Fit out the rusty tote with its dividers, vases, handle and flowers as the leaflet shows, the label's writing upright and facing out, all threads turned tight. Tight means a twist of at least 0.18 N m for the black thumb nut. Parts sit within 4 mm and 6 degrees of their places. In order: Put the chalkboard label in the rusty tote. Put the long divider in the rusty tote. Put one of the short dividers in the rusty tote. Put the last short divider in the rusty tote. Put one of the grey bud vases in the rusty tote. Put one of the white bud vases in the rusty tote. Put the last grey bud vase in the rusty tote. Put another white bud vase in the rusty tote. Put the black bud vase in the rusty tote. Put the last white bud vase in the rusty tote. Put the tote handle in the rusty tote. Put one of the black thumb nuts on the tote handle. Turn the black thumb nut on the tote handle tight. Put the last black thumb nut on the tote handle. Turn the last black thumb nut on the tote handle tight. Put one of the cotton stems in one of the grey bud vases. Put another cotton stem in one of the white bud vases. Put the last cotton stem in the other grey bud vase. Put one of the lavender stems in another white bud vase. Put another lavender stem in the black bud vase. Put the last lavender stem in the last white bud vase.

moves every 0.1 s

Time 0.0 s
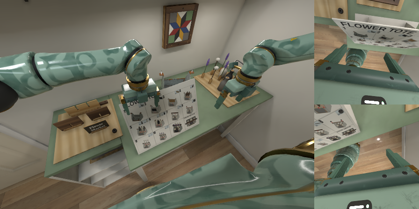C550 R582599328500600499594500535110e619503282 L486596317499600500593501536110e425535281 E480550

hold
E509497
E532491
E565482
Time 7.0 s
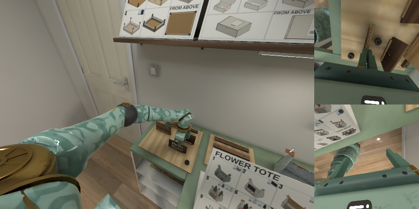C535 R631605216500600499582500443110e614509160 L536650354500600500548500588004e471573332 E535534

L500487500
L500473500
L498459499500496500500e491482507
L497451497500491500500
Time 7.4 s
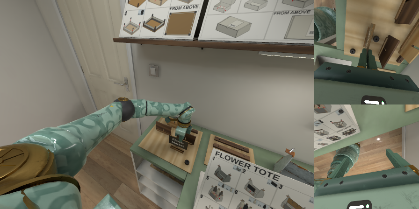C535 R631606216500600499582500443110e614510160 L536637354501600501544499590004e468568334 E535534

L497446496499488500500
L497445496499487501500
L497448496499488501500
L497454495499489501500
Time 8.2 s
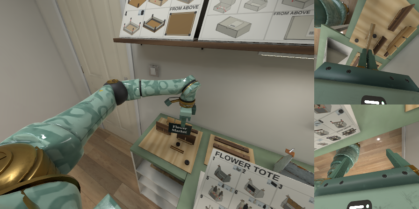C535 R631606216500600499582500443110e614510160 L534607352501600500521500598004e463551337 E535534

L500500500500499500500
hold
L500499499500500500500
hold
B502493496
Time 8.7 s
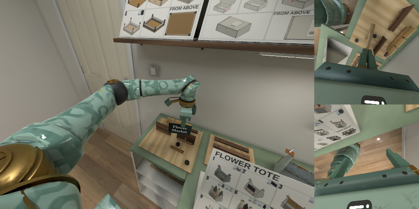C535 R631606216500600499582500443110e614510160 L534607351500600500521500598004e463551337 E535534

B504482490
B507470484
B509460478
B510452473
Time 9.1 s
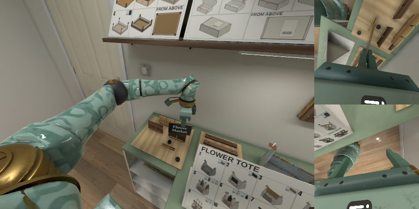C535 R631605216500600499582500443110e614509160 L535607351501600500521500598004e464551337 E535534

B511446470
B512444469
B512445470
B511449472
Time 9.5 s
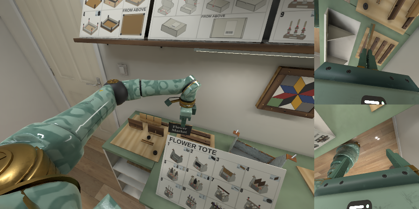C535 R631606216499600499582500443110e613510160 L534607351500600500521500598004e463551337 E535534

B510456476
B508466481
B505478488
B502490494
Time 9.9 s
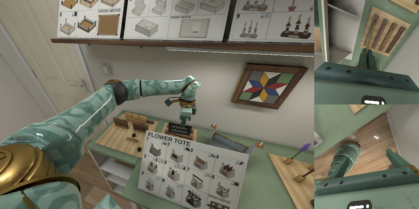C534 R630606217499600499582500443110e613510160 L534607352500600500521500598004e462551338 E535534

B503498491
L497500501 B507501478
B511501463
B514501450
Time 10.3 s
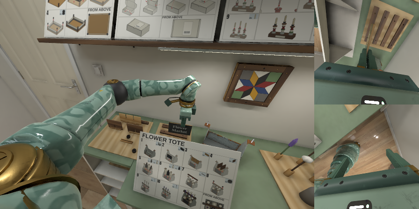C535 R631605216500600499582500443110e614510160 L535607351501600500521500598004e464551337 E535534

B517501439
B519501432
B520501429
B520501429
